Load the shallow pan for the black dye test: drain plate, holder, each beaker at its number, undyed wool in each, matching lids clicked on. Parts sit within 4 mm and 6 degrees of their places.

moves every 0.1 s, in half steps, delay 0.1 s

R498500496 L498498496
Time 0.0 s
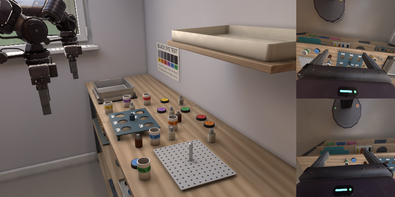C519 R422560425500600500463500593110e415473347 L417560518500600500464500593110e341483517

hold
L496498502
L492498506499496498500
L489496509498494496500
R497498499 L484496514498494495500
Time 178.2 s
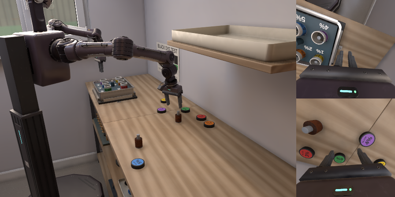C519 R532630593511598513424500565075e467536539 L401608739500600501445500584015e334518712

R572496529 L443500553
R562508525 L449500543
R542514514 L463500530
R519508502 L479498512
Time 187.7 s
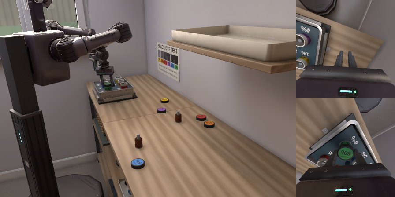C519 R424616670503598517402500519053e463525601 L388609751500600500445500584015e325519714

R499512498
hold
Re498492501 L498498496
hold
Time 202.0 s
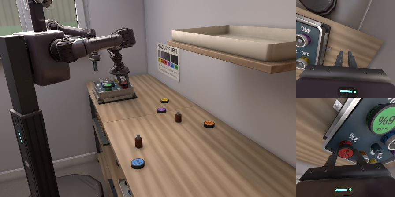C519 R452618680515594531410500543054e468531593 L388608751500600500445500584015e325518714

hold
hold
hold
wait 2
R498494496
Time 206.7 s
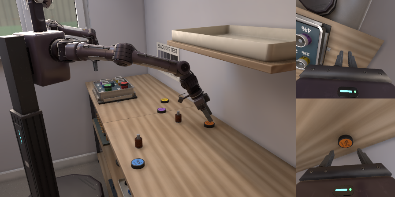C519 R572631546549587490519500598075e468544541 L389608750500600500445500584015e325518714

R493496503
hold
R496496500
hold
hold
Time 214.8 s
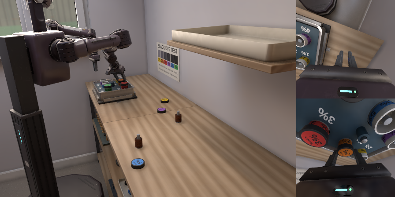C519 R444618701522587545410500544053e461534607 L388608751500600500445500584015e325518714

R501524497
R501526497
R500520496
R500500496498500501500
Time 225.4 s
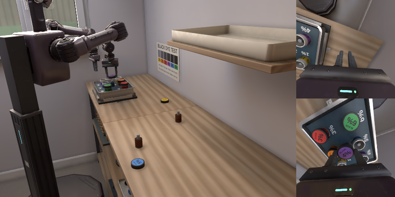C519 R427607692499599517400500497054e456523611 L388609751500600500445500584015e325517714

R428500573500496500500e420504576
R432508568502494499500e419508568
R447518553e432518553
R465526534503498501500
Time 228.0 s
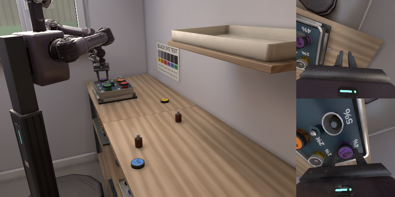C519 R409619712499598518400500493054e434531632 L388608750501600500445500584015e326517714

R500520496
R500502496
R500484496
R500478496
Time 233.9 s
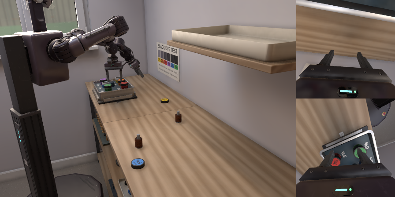C519 R439608662500600500400500502075e458515596 L482615717546587518463500593075e376534694

B504515436
B504516431
B504517427
B505517427
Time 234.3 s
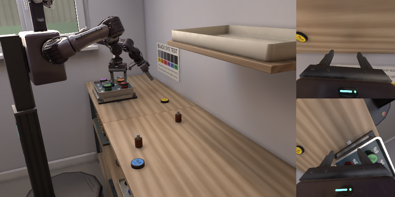C519 R448608648500600500402500522075e454515579 L501616692549587508483500599075e392534691

B505517428
B504516432
B503514438
B503512446
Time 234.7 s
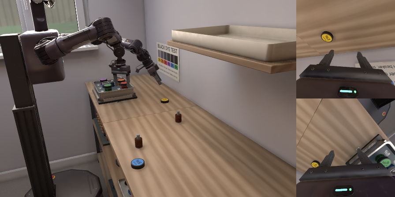C519 R454609630500600500410500543075e444515562 L516616662549587497505500600075e409534685

B503511455
B502508466
B501505479
B501502492
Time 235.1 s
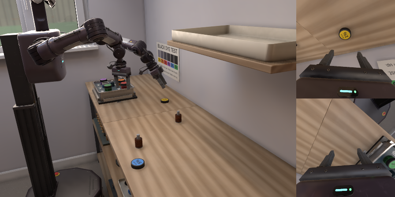C519 R455608620500600500415500553075e436515552 L521616645549587491517500599075e419534679

hold
hold
hold
L495528502
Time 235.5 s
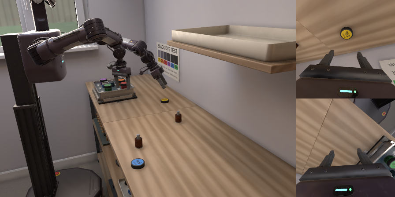C519 R455608619500600500416500555075e436515552 L521616643549587491518500598075e420534678

L495556502501502497500
L496556500
L496540502
L496540500
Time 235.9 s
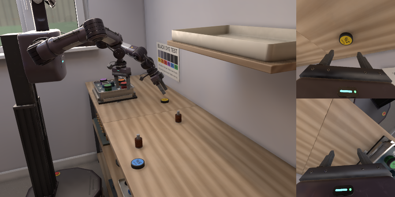C519 R455608619500600500416500555075e436515552 L521625643549587491519500598075e420540678

L494544501
L495546502
L496544502
L496532500
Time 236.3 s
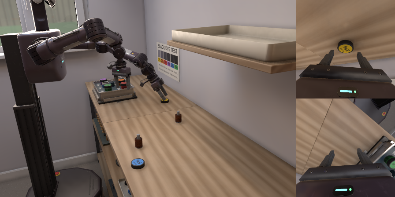C519 R455608619500600500416500555075e436515552 L521636643549587491519500598075e420547675

L496514500
L495502502
hold
L495498502
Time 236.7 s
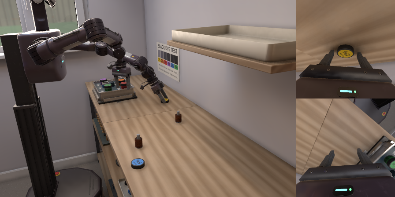C519 R455608619500600500416500555075e436515552 L521640643549586491519500598075e420551672

hold
L494498501500500500460
L495496502500500500460
L495496502500498500460
hold
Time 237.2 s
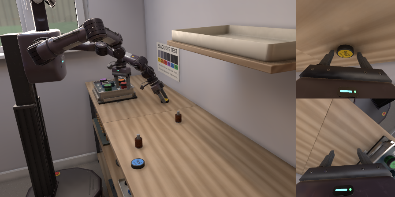C519 R455608619500600500416500555075e436515552 L521640643549587491519500598068e420551672

L496498500500500500460
L496498500500500500490
R500498496500502500500 L494496501500500500490
R509498476502510499500 L494486501500500500490
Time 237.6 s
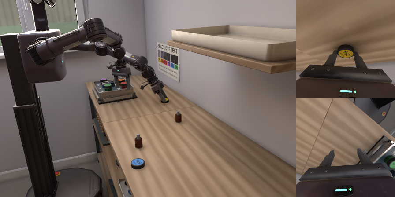C519 R455608619500600500416500555075e436515552 L521640643549587491519500598054e420551672

R520496451505520496500 L492474506
R528496432506530495500 L478462519500494500500e500464544
R534496421506534495500 L462452533500488500500e498448567
R538496419504534494500 L444452552500484500500e491444586
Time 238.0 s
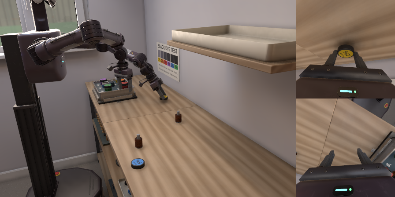C519 R461608607503600504427500569075e434516541 L518634645550586493515499599054e420546678

R538496419504536494500 L432456564498482501500
R536496420504536494500 L427460571498482501500
R536498420503534492500e473508446 L427464571500480500500
R535498418503534492500e471506452 L426468569500480500500
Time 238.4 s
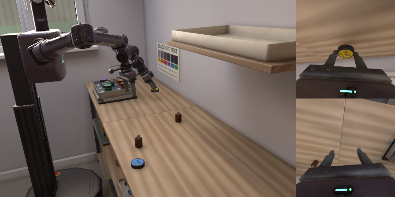C519 R470607589509599506449500586075e428519525 L504624660551586499502500600054e415534700

R533498417503534492500e470510454 L426470569501480502500
R532498415503536492500e472514458 L425472572501480502500e456476562
R530498416503536492500e472514462 L423474572500480500500e451480562
R527500415500534491500 L423476572500480500500e447484557
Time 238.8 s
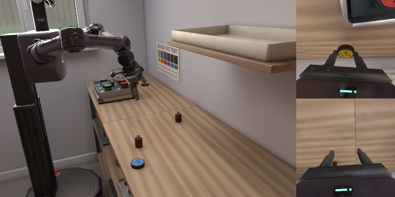C519 R478607570516599505474499597075e420521513 L487617675550586507486500599054e405528716

R525500414500534491500 L424478574501480502500e443490554
R520500414500536491500 L426478573501480502500e440490552
R520500414499536492500 L425478572500480500500e436494549
R517502413499534492500 L423480572501480502500e431498547
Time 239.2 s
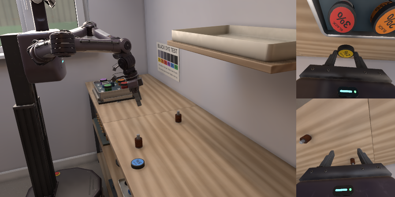C519 R484608551523597500501499600075e413524505 L471612691549586514471500596054e391525730

R513504413499534492500 L424482574501480502500e431500540
R510504412498536490500 L423484572500480500500
R510502410496536491500 L423486572500480500500
R505504410497534493500 L423492572501480502500
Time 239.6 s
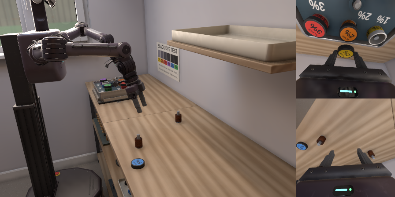C519 R487609533528596493525500597075e406528499 L456609705546586521459500591054e373525740

R503506411497534493500 L427498571501480502500
R501510410494536492500 L440508556500484500500
R498510409494536492500 L457518537500488500500
R495512408495534494500 L478516519
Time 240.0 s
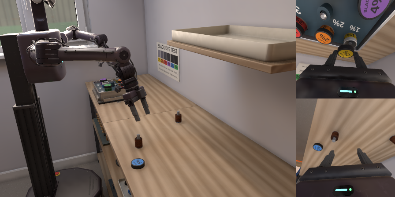C519 R488611510530593481553500585075e401531495 L439609720542587527445500584054e354532746

R493514408495534494500 L494508507
R492518409495536494500
R489518408493536494500
R485524410493534494500
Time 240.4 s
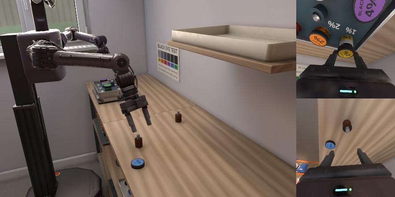C519 R487615489527591470574500567075e398534493 L438611722541587528444500583054e352534746

R483530415493534494500
R481538421491534495500
R482546431491534495500
R485548452494528496500e520522511
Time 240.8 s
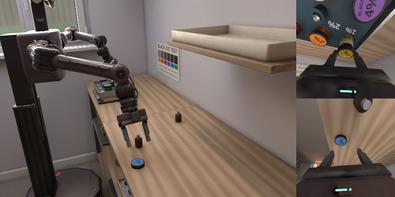C519 R484623471521588458589500545075e399536494 L438611722542587528444500583054e351533746

R488540475495520498500
R490522492497512497500
R496504502
R496498502500500500500
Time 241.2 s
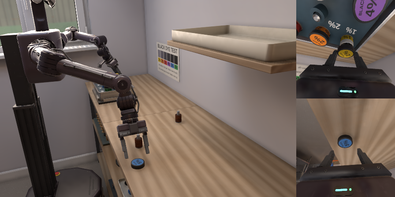C519 R482631465517587453595500532075e402540495 L438611722541587528444500583054e352533746

hold
hold
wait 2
R497496503
L498500501
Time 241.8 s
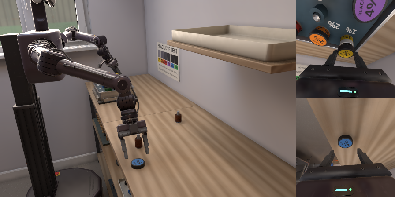C519 R482631465516587453595500533075e402540495 L438611722541587528444500583054e352533746

R499496503
hold
hold
L498498501
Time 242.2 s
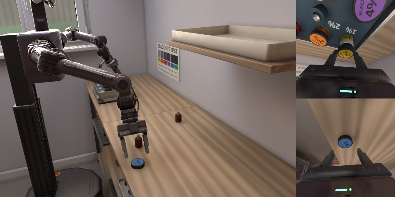C519 R482630466516587453595500533075e402540495 L438611722541587528444500583054e352533746

R498504501 L498500501
R500518500 L497506503
R500530500 L497518503
R498536501 L496530502
R496532502 L496532500
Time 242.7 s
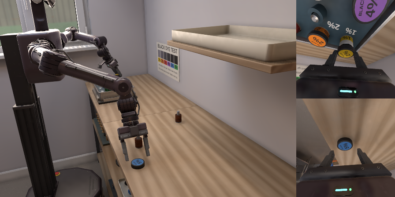C519 R482634465516587453595500533075e404541496 L438613722541587528444500583054e352534746

R498520501 L498524501
R498508501 L498518501
L496520502
L496522502
